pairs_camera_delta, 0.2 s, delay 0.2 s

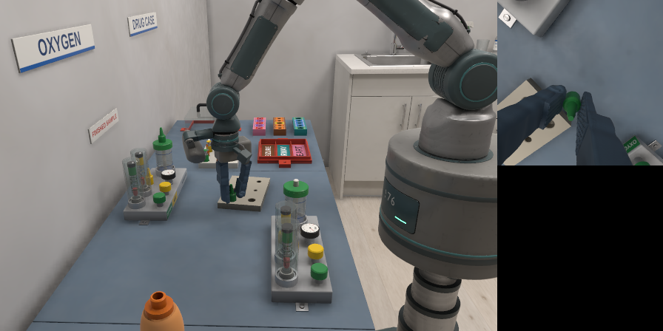R -52 78 1025, 2 92 40, -92 18 -36, 20. Base. Camera 549, -2 -92 -40

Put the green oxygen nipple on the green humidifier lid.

position x=+49 y=-69 z=-58 rotation rx=-0.1 ry=+0.4 rz=-0.3 grip=-20 | base forward=+0 left=+0 turn_left=+0.0
